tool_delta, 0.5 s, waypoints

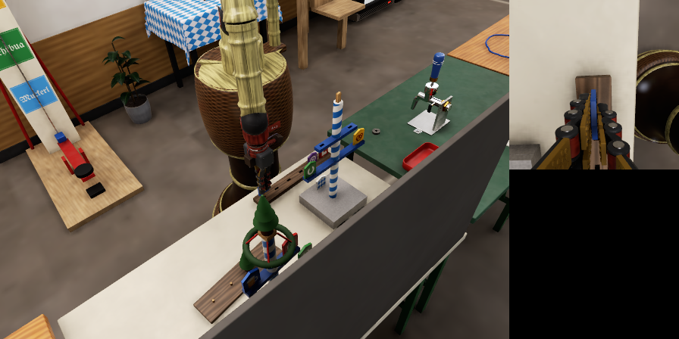R -70 936 884, 0 100 1, -63 -1 77, 5. Base. Camera 1012, -7 69 72, 99 10 0

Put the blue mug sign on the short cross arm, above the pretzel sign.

R382476356500500500495 B500500500
